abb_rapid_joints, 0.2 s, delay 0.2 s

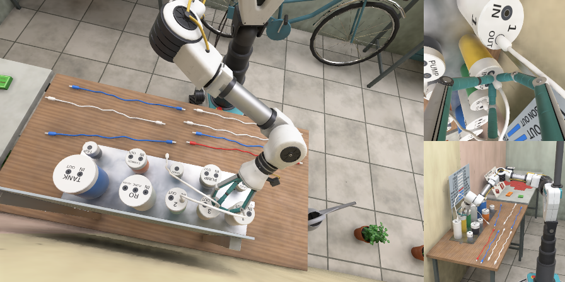R joints 99 24 -118 87 65 -86 109, 742 -236 195, 34 -52 -78, 64 -48 60, 7, tips 0 -7 196, 10 5 198, -12 2 198. Torso joints 368. Base. Camera 808 -358 909, -36 17 -92, 13 98 13
MoveAbsJ [99.5,24.1,-117.8,87.2,64.8,-86.2,109.2], vmax, fine, tool0;
g_MoveTo 7.3;
Set_thumb [0.0,-7.4,196.2];
Set_index [9.6,5.2,197.8];
Set_middle [-11.6,1.9,198.1];
Set_torso [367.8];
Set_base [0.0,0.0,0.0];

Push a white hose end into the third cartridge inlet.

MoveAbsJ [98.6,23.8,-118.0,86.6,64.2,-85.7,109.4], vmax, fine, tool0;
g_MoveTo 5.7;
Set_thumb [0.0,2.6,193.2];
Set_index [-9.9,-5.8,189.8];
Set_middle [10.8,-6.1,189.3];
Set_base [-0.1,-0.1,0.0];
